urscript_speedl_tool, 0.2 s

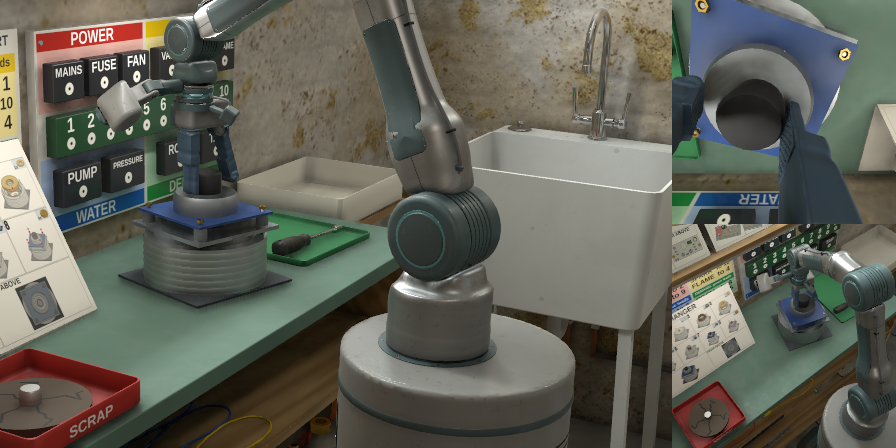R -225 456 1825, 0 100 0, -69 0 -73, 70. Base. Camera 632, 1 27 96, 100 -4 0

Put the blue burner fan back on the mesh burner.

speedl(in_tool([0.001, 0.005, -0.009, 0.00, 0.00, 0.00]), a=5)
rq_move(56)
set_base([0.000, 0.000, 0.00])
